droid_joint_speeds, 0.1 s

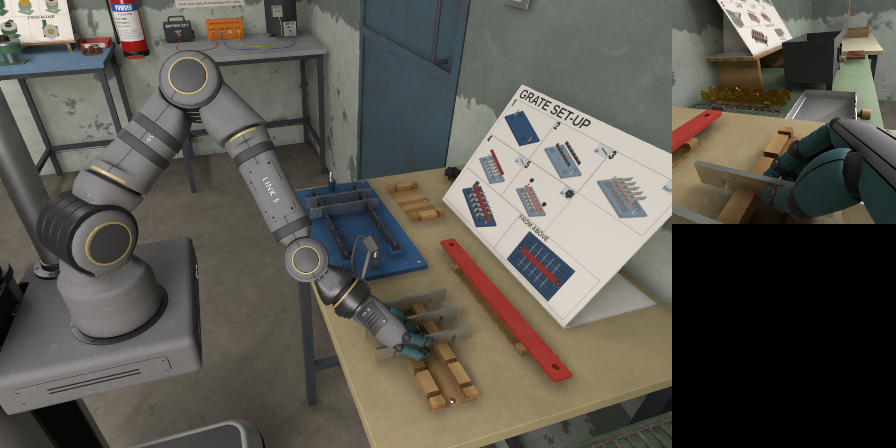R joints -38 49 -60 127 5 -22 109, 511 -202 885, 76 0 -65, 0 -100 0, 0, tips 13 33 105, 20 45 106, 5 46 105. Torso joints 524. Base. Camera 260 -593 1408, 23 79 -57, 96 -28 -1

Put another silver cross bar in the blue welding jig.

[-0.08, -0.17, -0.12, 0.03, -0.07, 0.10, -0.07, 1.00, 0.000, 0.000, 0.000, 0.000, 0.000, 0.000, 0.000, 0.000, 0.000, 0.000, 0.000, 0.000, 0.00]
